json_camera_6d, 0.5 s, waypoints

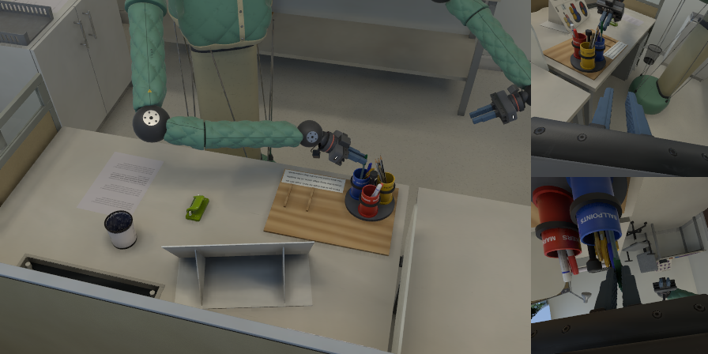R 324 -60 1898, 88 38 29, 9 -72 69, 9. L 711 -202 1929, -90 34 26, -7 -72 69, 19. Base. Camera 1519, -3 -69 -72
{"right": {"position": [0.324, -0.060, 1.898], "rotation": [-0.469, 0.576, 0.670, 0.091, -0.722, 0.685], "gripper": 0.009}, "left": {"position": [0.711, -0.202, 1.929], "rotation": [-0.427, -0.599, -0.677, -0.074, -0.723, 0.687], "gripper": 0.019}, "base": [0.000, 0.000, 0.000]}

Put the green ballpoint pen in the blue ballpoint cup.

{"right": {"position": [0.323, -0.041, 1.918], "rotation": [-0.469, 0.577, 0.669, 0.092, -0.722, 0.686], "gripper": 0.008}, "left": {"position": [0.711, -0.202, 1.928], "rotation": [-0.426, -0.596, -0.680, -0.078, -0.725, 0.685], "gripper": 0.019}, "base": [0.000, 0.000, 0.000]}
